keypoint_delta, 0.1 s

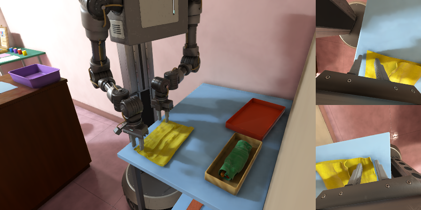R -132 602 696, 1 100 -1, -83 1 55, 36. L -9 605 911, 1 100 -1, 84 -2 -55, 36. Base. Camera 623, -3 49 87, 100 7 0

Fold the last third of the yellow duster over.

R502513500491499505507499494 L501510500492501505507500495 B500500500
